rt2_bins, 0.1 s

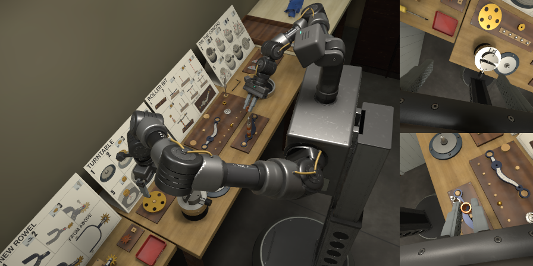R 387 -289 1034, 25 59 -77, 93 -38 0, 18. L 548 315 1230, 0 0 -100, 0 -100 0, 110. Base. Camera 34 868 2261, 32 -58 -75, -93 -36 -12

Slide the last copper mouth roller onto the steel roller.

0 124 131 128 128 128 130 255 128 128 128 128 128 128 0 128 128 128
